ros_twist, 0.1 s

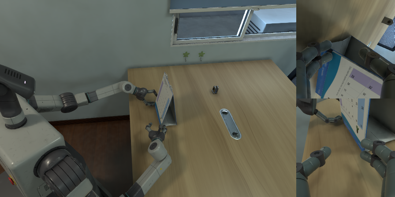R 620 -247 82, 72 57 -39, 52 -82 -23, 49, tips 0 -34 145, 12 33 146, -12 33 146. L 809 -91 54, 55 -61 -57, 60 -19 78, 45, tips 0 32 145, 12 -31 147, -12 -30 147. Camera 63 -637 1059, 53 43 -73, 63 -78 0

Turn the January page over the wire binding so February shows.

right_twist: {linear: {x: 0.000, y: 0.000, z: 0.000}, angular: {x: 0.00, y: 0.00, z: 0.00}}
right_gripper: {position: 0.050}
right_thumb: {thumb_x: 0.000, thumb_y: 0.000, thumb_z: 0.000}
right_index: {index_x: 0.000, index_y: 0.000, index_z: 0.000}
right_middle: {middle_x: 0.000, middle_y: 0.000, middle_z: 0.000}
left_twist: {linear: {x: 0.012, y: -0.006, z: 0.001}, angular: {x: 0.00, y: 0.00, z: 0.00}}
left_gripper: {position: 0.045}
left_thumb: {thumb_x: 0.000, thumb_y: 0.000, thumb_z: 0.000}
left_index: {index_x: 0.000, index_y: 0.000, index_z: 0.000}
left_middle: {middle_x: 0.000, middle_y: 0.000, middle_z: 0.000}
